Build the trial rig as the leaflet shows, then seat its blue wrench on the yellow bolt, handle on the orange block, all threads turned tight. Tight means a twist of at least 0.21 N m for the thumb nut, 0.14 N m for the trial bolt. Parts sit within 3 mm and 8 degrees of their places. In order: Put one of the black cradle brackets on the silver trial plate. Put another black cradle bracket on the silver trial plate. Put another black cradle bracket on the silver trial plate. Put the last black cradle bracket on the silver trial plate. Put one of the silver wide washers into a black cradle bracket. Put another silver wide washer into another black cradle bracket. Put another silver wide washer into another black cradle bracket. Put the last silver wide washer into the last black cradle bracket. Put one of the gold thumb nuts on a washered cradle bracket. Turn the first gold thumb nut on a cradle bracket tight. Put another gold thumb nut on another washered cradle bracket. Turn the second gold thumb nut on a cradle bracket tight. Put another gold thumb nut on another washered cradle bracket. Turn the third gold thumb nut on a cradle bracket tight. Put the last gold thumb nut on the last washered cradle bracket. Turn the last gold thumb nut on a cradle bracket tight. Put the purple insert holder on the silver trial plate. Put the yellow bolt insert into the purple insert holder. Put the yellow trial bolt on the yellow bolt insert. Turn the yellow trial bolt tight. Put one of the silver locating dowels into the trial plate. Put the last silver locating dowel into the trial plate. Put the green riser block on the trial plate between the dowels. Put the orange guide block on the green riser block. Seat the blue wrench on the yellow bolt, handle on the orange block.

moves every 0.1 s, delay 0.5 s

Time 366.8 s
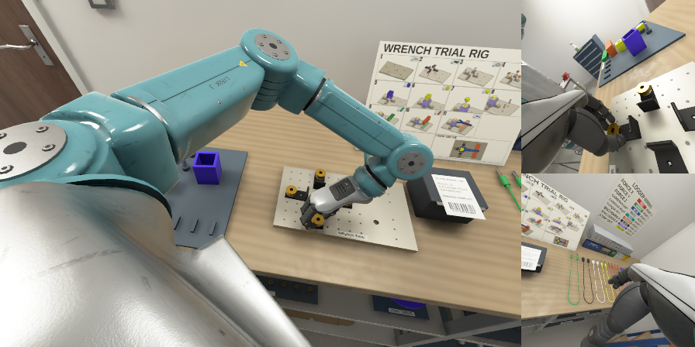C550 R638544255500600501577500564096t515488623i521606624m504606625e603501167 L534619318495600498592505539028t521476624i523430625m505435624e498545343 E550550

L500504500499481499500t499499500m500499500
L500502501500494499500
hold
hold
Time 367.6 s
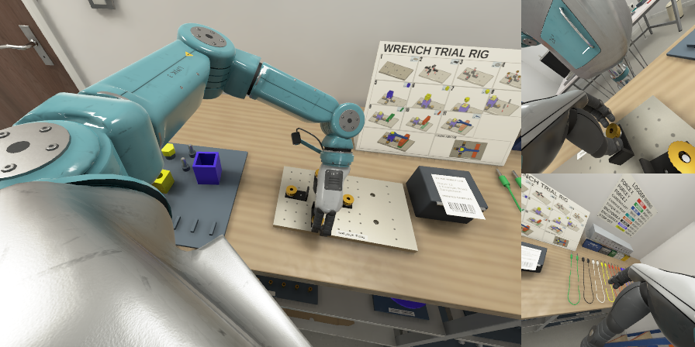C550 R638544255500600501577500564096t515488623i521606624m504606625e603501167 L534620318499600495511505599031t515475624i524430625m506429625e476546350 E550550

L500500500500504500500t502481494i499503498m500503497
L500501500500504500500t503467486i498510495m500510493
L500500499500508500500t504463483i497516494m499515492
L500499498500514500500t503466484
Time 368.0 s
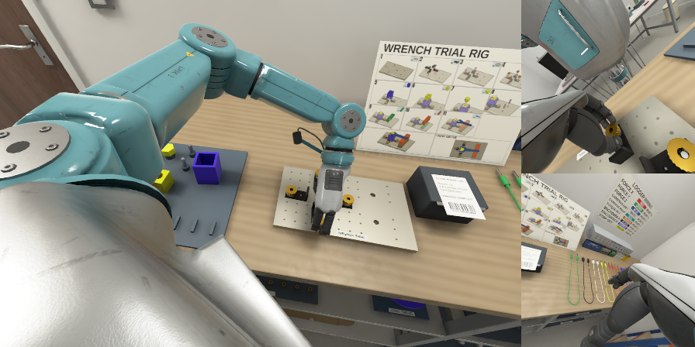C550 R638544255500600501577500564096t515488623i521606624m504606625e603501167 L534620318499600495514505599022t515473625i524437626m506436626e477546350 E550550

L500499498500525500500t502465484i497518494m499517493
L500499498499532501500e530498491
L500499498499530501500
L500499498500523500500
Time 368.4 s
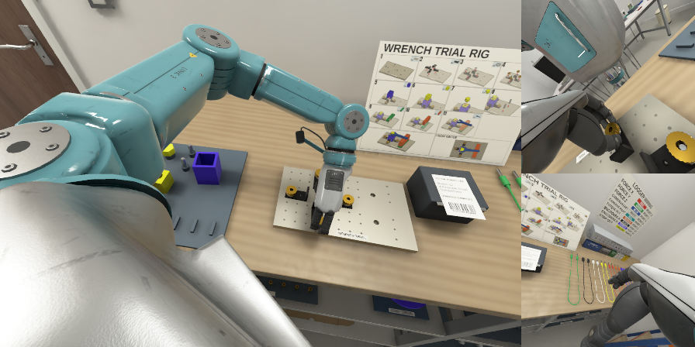C550 R638544255500600501577500564096t515488623i521606624m504606625e603501167 L534621318499600496522505597019t517469623i524435625m506435624e479546349 E550550

L499499498500513500500t495466484i498518493m501514494
L499499499t492466484
hold
L499499499500501500500t490466484
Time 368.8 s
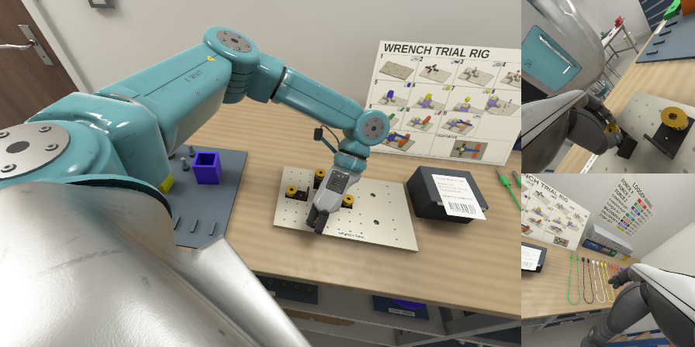C550 R638544255500600500577500564096t515488623i521606624m504606625e603501167 L534620318497600496557505582016t522468624i523436625m504438624e489546346 E550550

L499499499500502500500
L499499499500508500500t489467484i498517494m502513494
L499499499500513500500
L499499499500510500500t488467484i498516494
Lt487467484m500513494
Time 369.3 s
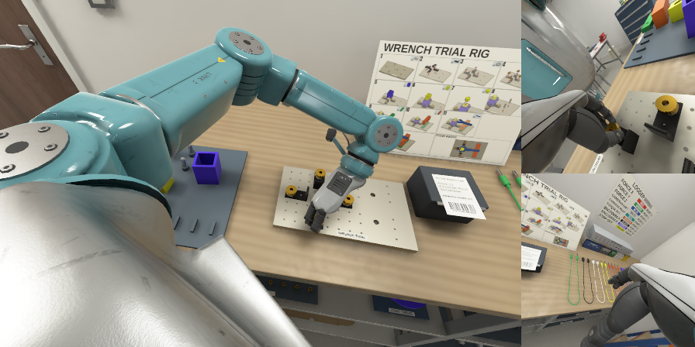C550 R638543255500600501577500564096t515488623i521606624m504606625e603501167 L534620318496600496565505575015t524468624i523436625m504438624e491546346 E550550

L499500499t486468484
hold
Lt485468485i498515495m501513494
hold
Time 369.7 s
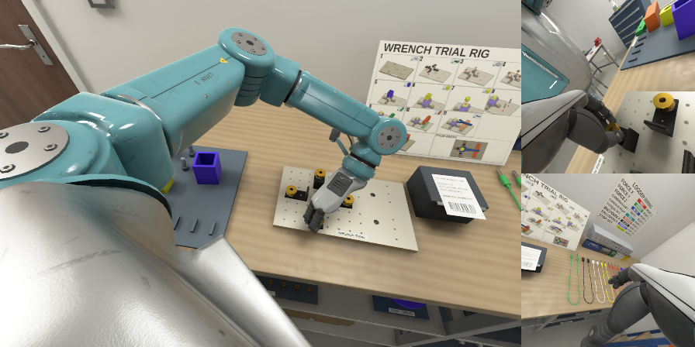C550 R638544255500600501577500564096t515488623i521606624m504606625e603501167 L534620318496600497573505568016t524468624i524437625m505438624e493546345 E550550

Lt491474489i498511496m501510495
L500499498499499500500t496491498i499504499m500504499
L500499498499496500500t501500500i499499500m499500500
L500500498500494500500t500501500i500499500m500499500
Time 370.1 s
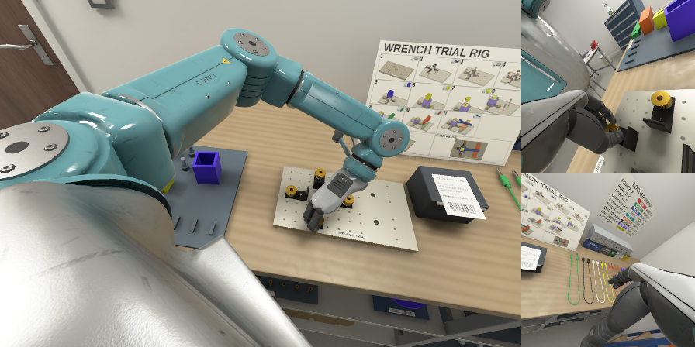C550 R638544255500600501577500564096t515488623i521606624m504606625e603501167 L534620318496600497574505567016t522468624i524437625m504437624e494546345 E550550

L500500499500494500500t500501500i500498500m500498500
L500500499500495500500t499501499i500498500m500497500
L500500500500497500500t498505499i500495500m500495500
Lt494505499m501496500
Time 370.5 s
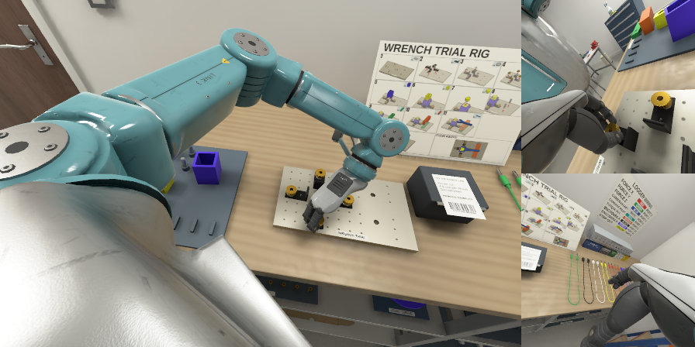C550 R638544255500600501577500564096t515488623i521606624m504606625e603501167 L534620318496600497572505569018t522469624i524436625m504437624e493546345 E550550

L500500500t492505500i500498500
Lt494502501m502499501
Lt497500501i500500501
L500498500t499503501i500495501m501495501
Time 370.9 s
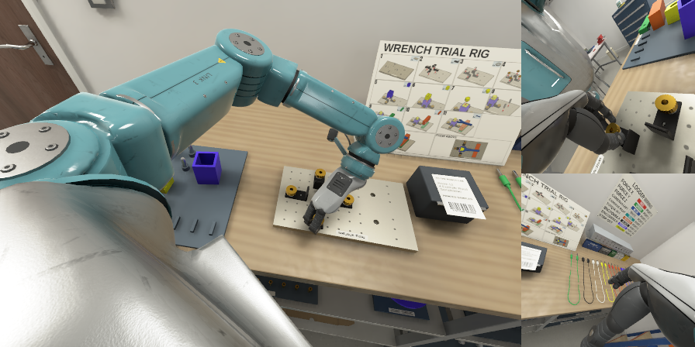C550 R638543255500600501577500564096t515488623i521606624m504606625e603501167 L534620318497600497567505574023t523472624i524434625m504434624e491547346 E550550

L500488500t500509500i500490500m500490500e499490501
L499476500t500514500i500485500m500485500e496484503
L497462502500497500500t500516500i500484500m500485500e488479506
L493455504500493500500e481477508
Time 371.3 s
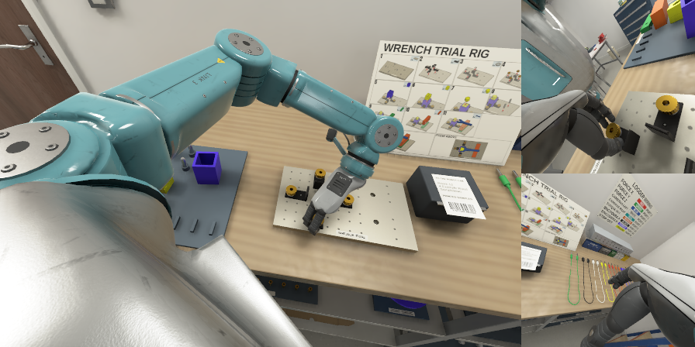C550 R638544255500600501577500564096t515488623i521606624m504606625e603501167 L534620318497600496566505575032t516477624i524431625m506431625e491547346 E550550

L482465511500483500500e465481511
L471483516500472501500
L465494519499467501500
L464499520500467500500
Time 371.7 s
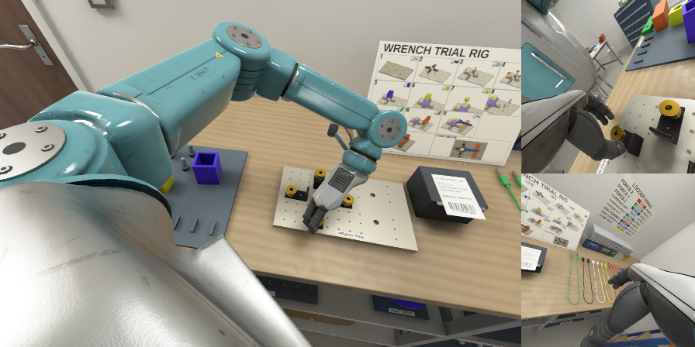C550 R638544255500600501577500564096t515488623i521606624m504606625e603501167 L533613318497600497566505575054t515487625i524418626m506418626e489541347 E550550

L465500520500467500500
L465500519500467500500
L465500519500467500500
L465500519500467500500
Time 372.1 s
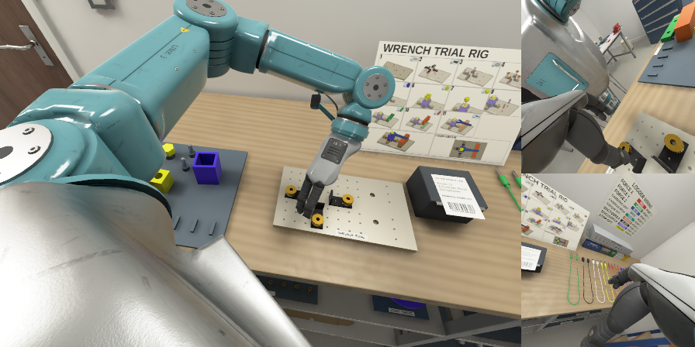C550 R638544255500600501577500564096t515488623i521606624m504606625e603501167 L525601323498600496540505591070t515496625i524411626m506411626e469536352 E550550

L465500519500467500500
L465500519500468501500
L465500519500468501500
L466500519500467500500e454507464
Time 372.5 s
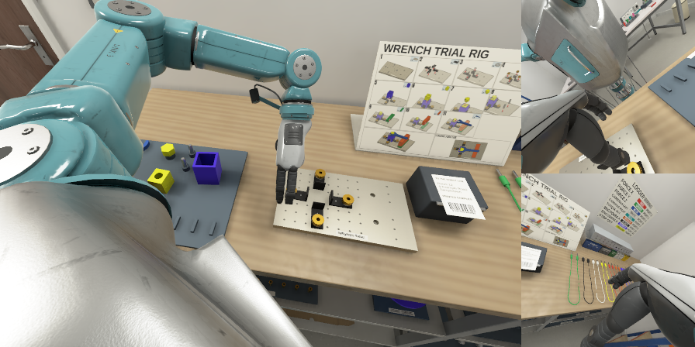C550 R638544255500600501577500564096t515488623i521606624m504606625e603501167 L510601331500600496492504600070t515496625i524410626m506411626e440538349 E550550

L465500519500467500500e459510461
L465500518500467500500e464510461
L466500519500467500500e468507461
L466501518500468501500e473505462
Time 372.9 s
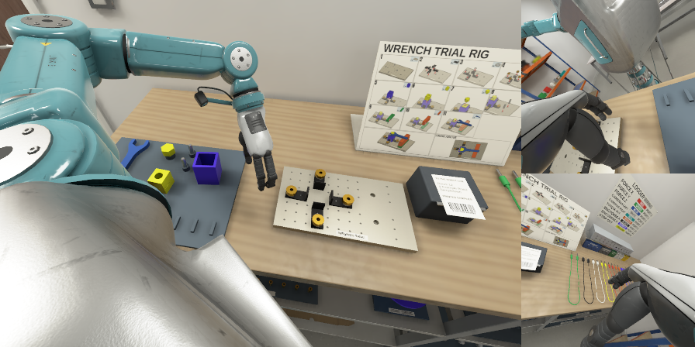C550 R638544255500600501577500564096t515488623i521606624m504606625e603501167 L495601339502600496446504584070t515496625i524410626m506411626e417540337 E550550

L469500517500471501500
L473500515501474500500
L481503511501482500500
L489506506500490501500
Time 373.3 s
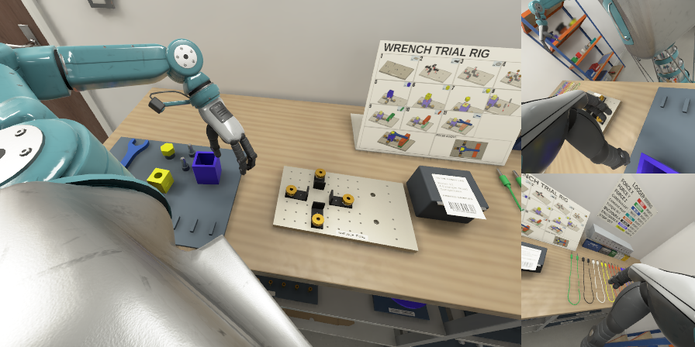C550 R638543255500600501577500564096t515488623i521606624m504606625e603501167 L480601347504600497413505548070t515496625i524410626m506411626e401543321 E550550

L495505503500495501500
hold
hold
hold
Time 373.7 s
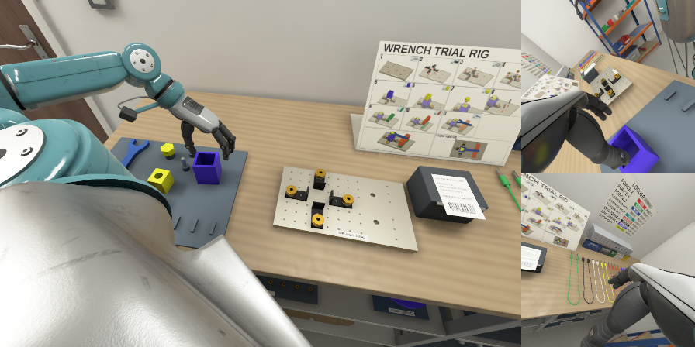C550 R638544255500600501577500564096t515488623i521606624m504606625e603501167 L468601354505600499401505509070t515496625i524410626m506411626e394544309 E550550

hold
L501507499500501500500
L501513498
L500516498
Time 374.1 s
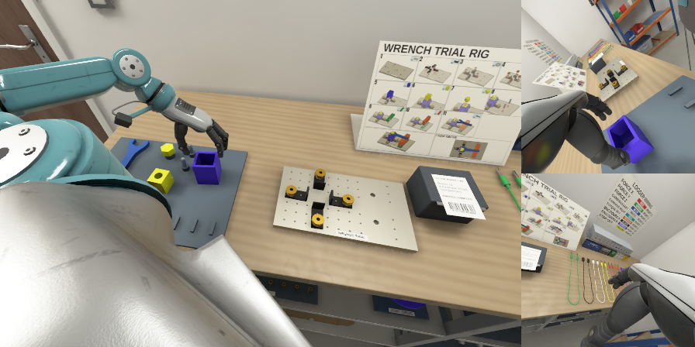C550 R638544255500600501577500564096t515488623i521606624m504606625e603501167 L466603356504600499400504503070t515496625i524410626m506411626e393544308 E550550

L500517499
L500515500
L500512500
L500507500
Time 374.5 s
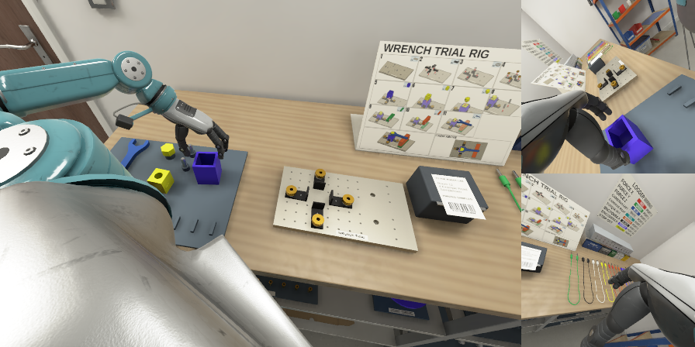C550 R638544255500600501577500564096t515488623i521606624m504606625e603501167 L466605355504600499400504504070t515496625i524410626m506411626e393544308 E550550

hold
hold
hold
Lt500495500i500504500m500506500
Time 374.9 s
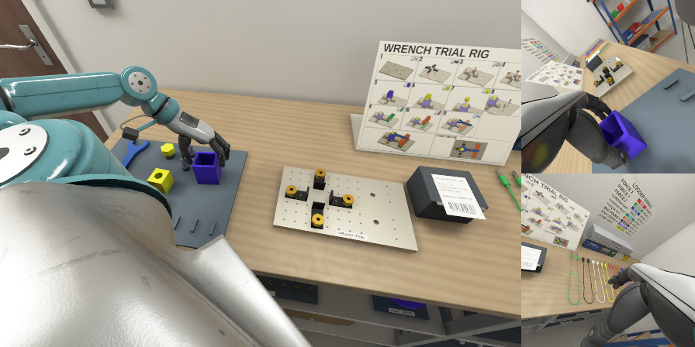C550 R638544255500600501577500564096t515488623i521606624m504606625e603501167 L466612355504600499400504504070t515496625i524410626m506411626e394545309 E550550

Lt500490500i500509500m500510500
Lt500489500i500510500m500505500
Lt500497500i500503500m500505500
Lt500501500m500501500
Lt500492499i499504499m500506498
Lt501480498i499510499m500510498
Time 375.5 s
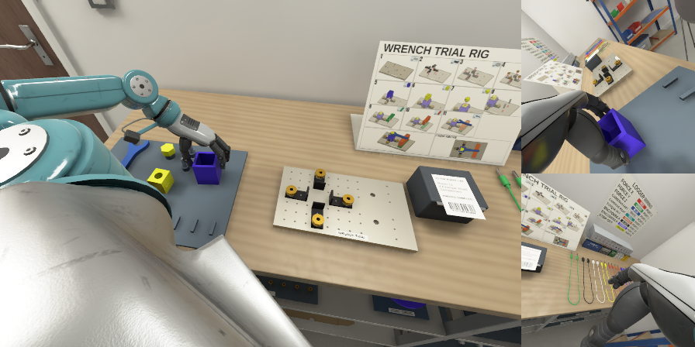C550 R638544255500600501577500564096t515488623i521606624m504606625e603501167 L466612355504600500400504504065t515494625i524413626m506414626e394545309 E550550

Lt502473495i499513498m500513497
hold
Lt502474495i499513498m499514497
Lt501476496
Lt501479497i499511499m499512498
Lt501481497i499510499m500511498
L500494500t500484498i499508499m500509498
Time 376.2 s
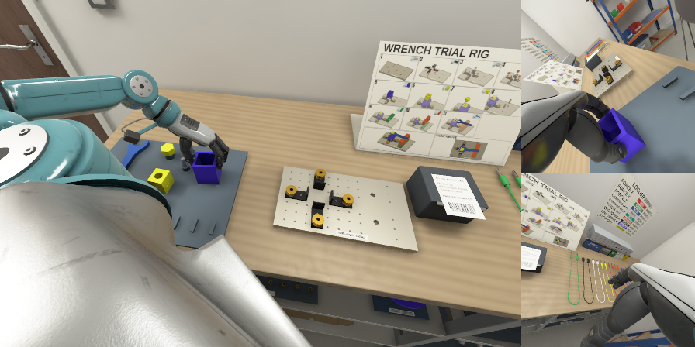C550 R638544255500600501577500564096t515488623i521606624m504606625e603501167 L466612355504600500400504504052t516487624i524420625m506420625e394545309 E550550

L500484500t500485498e497502494
L503474502t500486498i500507499m500508498
L508465506m500508499
L519468514500499500500
L532481525500497500500t501483498
L543492533500495499500i499507500m500509498
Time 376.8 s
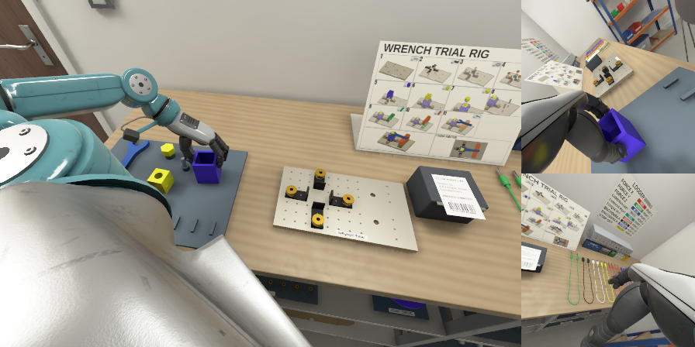C550 R638544255500600501577500564096t515488623i521606624m504606625e603501167 L466609355504600500400504504053t515488625i524420625m506420625e393545308 E550550

L548498534500493499500
L550499530500490500500
L553500525501487500500
L551500518501485500500
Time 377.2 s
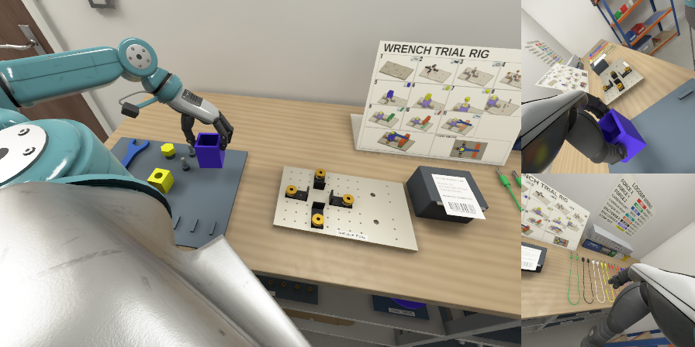C550 R638543255500600501577500564096t515488623i521606624m504606625e603501168 L474597361504600500400504502053t515488624i524420625m507420626e397543316 E550550

L545500508501483500500
L539500499501481500500
L536499493501481499500t501484498m499508498
L531499488501481499500
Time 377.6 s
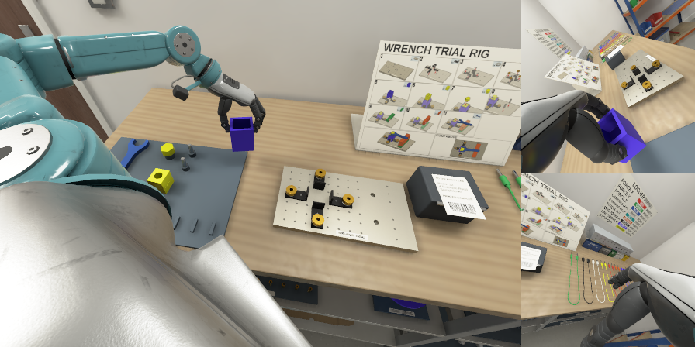C550 R638544255500600501577500564096t515488623i521606624m504606625e603501167 L495597374504600500401504488053t515488624i524420626m507420625e411540333 E550550

L527500483501481500500
L523500477500480500500e520497511
L522500473500478499500e522497511
L522499470500476499500e529498513
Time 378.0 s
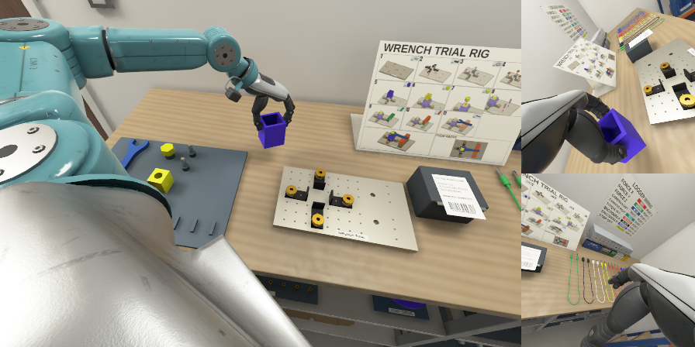C550 R638544255500600501577500564096t515488623i521606624m504606625e603501167 L513597375503600501407503463053t515488624i524420626m507420625e422539341 E550550

L522500465500475499500e538497515
L522499460500473500500e550497516
L521499455500471500500
L520500454500472500500
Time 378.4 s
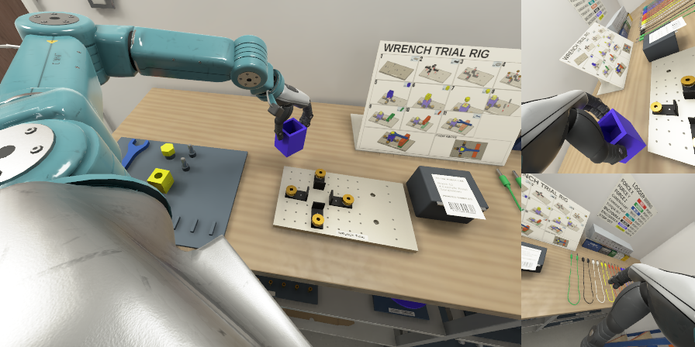C550 R638544255500600501577500564096t515488623i521606624m504606625e603501167 L523597365503600502422504438053t515488624i524420626m506420625e430539345 E550550

L517500458500475500500
L512504469500481500500
L506509483500489501500
L502510493499495501500
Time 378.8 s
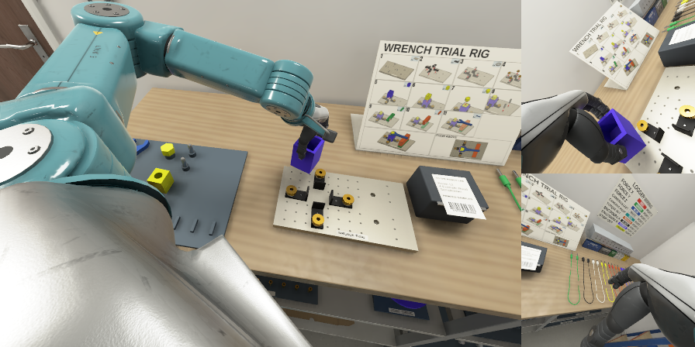C550 R638544255500600501577500564096t515488623i521606624m504606625e603501167 L532597349502600503452504412053t515488624i524420626m506420625e451538351 E550550

hold
hold
L500500500500500500500
hold
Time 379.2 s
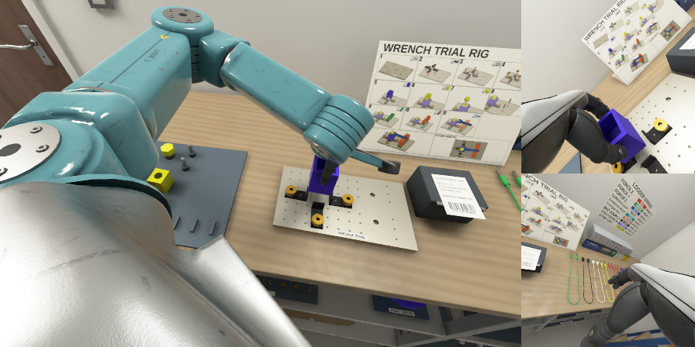C550 R638544255500600501577500564096t515488623i521606624m504606625e603501168 L537598336501600505478505403053t515488624i524420626m506420625e472541351 E550550

hold
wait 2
L501503500
L501506501499501499500
L501507501
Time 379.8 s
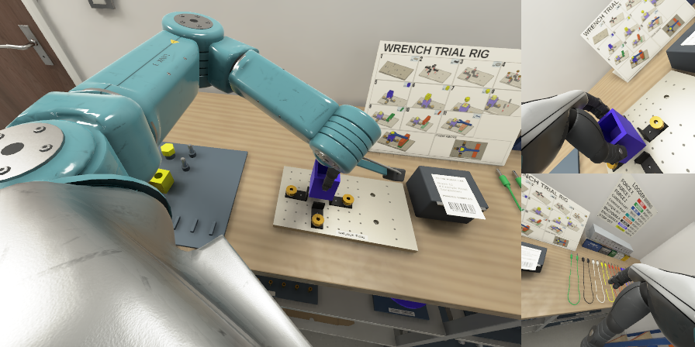C550 R638544255500600501577500564096t515488623i521606624m504606625e603501167 L537600335501600504479504402053t515488624i524420626m506420625e474542351 E550550

L500506501t500484498e500499500
L500506500
L500505500
L500503500
L500502500
hold
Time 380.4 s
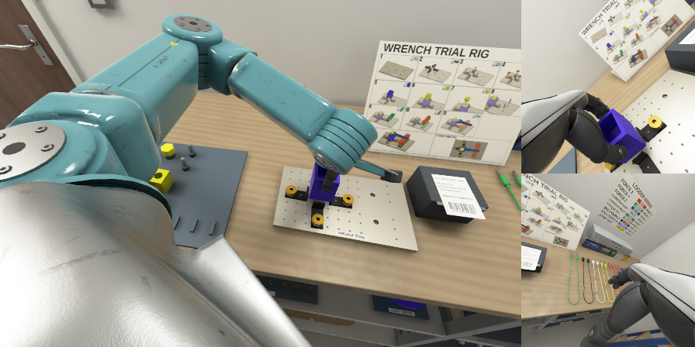C550 R638544255500600501577500564096t515488623i521606624m504606625e603501167 L538602335502600503478503402053t515488624i524420626m506420625e473542351 E550550

hold
L500507500
L500512500
L500514500t501483498
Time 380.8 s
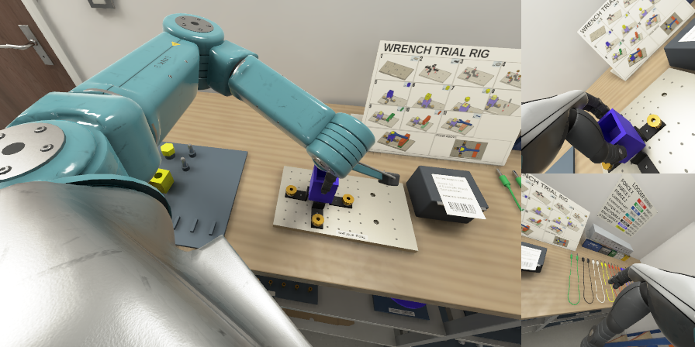C550 R638543255500600501577500564096t515488623i521606624m504606625e603501167 L538603335502600503478504402053t515488624i524420626m506420625e473542351 E550550

L500513500
L500511500
L500508500
L500505500
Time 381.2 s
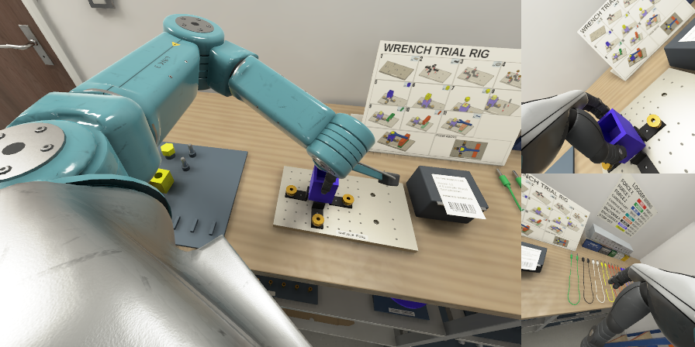C550 R638543255500600501577500564096t515488623i521606624m504606625e603501167 L538605335502600503478504402053t515488624i524420626m506420625e474544351 E550550

hold
hold
Lt500487499i500506499m500507499
Lt500496500i500502500m500502500
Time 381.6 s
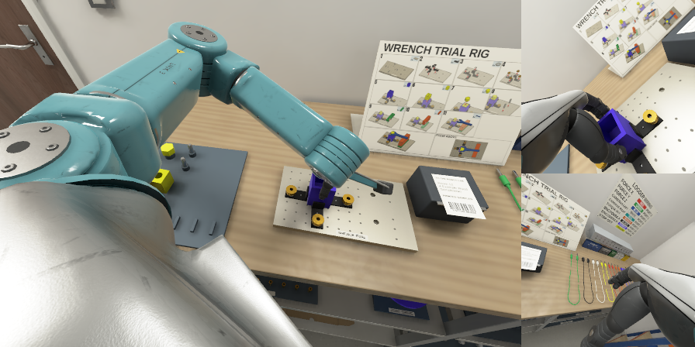C550 R638543255500600501577500564096t515488623i521606624m504606625e603501167 L538610335502600503478503402053t515488624i524420626m506420625e474546351 E550550

Lt500501500i500499500m500499500
Lt500501500i500499500m500499500
Lt500502500i500498500m500498500
Lt500502500i500498500m500498500
Lt500505500i500494500m500494500
Li500494500m500494500
hold
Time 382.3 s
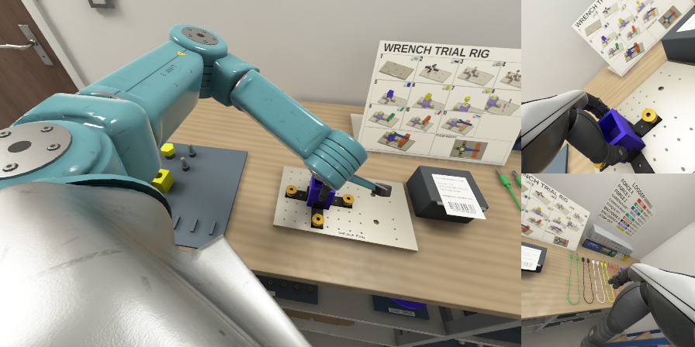C550 R638543255500600501577500564096t515488623i521606624m504606625e603501167 L538610335502600503478503402056t515490624i524419626m506419625e474546351 E550550

hold
hold
hold
L500499500
